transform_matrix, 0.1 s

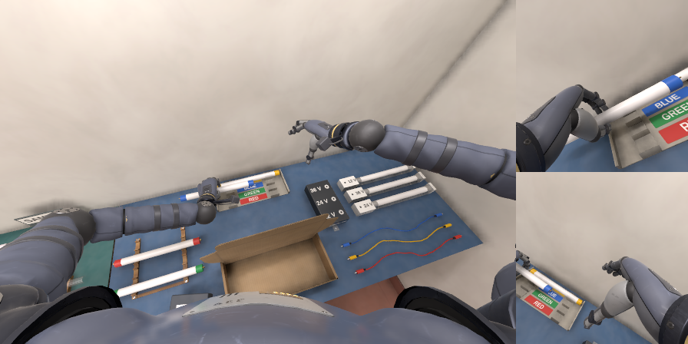R 550 -140 1121, 13 29 -95, 89 39 24, 96, tips 15 -12 123, 21 106 124, 4 106 125, -13 107 122, -28 104 102. L 521 174 871, 33 -5 -94, -91 -26 -31, 22, tips 14 -28 124, 24 -65 126, 6 -65 125, -10 -43 56, -22 -42 51. Base. Head 0 56. Camera 122 0 1593, 57 0 -82, 0 -100 0
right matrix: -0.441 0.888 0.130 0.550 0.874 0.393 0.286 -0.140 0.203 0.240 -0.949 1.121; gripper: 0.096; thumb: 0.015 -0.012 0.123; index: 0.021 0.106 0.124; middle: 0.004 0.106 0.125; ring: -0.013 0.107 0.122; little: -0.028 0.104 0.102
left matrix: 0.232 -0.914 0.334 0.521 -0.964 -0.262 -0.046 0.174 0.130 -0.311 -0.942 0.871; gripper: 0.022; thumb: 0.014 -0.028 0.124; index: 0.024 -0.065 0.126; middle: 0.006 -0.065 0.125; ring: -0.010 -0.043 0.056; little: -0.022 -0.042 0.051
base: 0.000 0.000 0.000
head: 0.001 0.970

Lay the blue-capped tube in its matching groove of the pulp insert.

right matrix: -0.442 0.888 0.130 0.550 0.874 0.393 0.287 -0.139 0.204 0.240 -0.949 1.121
left matrix: 0.228 -0.902 0.366 0.548 -0.965 -0.259 -0.037 0.124 0.128 -0.345 -0.930 0.870; gripper: 0.008; thumb: 0.015 -0.041 0.121; index: 0.023 -0.060 0.124; middle: 0.006 -0.059 0.123; little: -0.021 -0.042 0.051
head: 0.001 0.968
